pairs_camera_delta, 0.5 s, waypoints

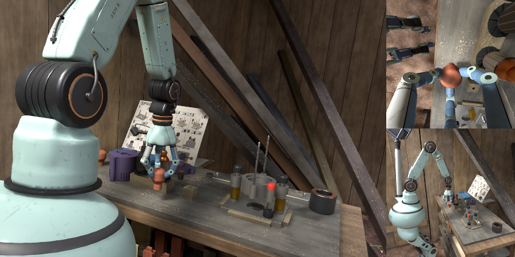R -105 133 921, -9 98 19, 73 -7 68, 36, tips 0 -25 146, 23 14 146, -22 12 146. Base. Camera 422, 9 -98 -18

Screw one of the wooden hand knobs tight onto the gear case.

position x=+103 y=-13 z=-66 rotation rx=+2.4 ry=-31.7 rz=-6.1 grip=-15 thumb thumb_x=+0 thumb_y=+18 thumb_z=-9 index index_x=-24 index_y=-15 index_z=-13 middle middle_x=+25 middle_y=-12 middle_z=-13 | base forward=+0 left=+0 turn_left=+0.0
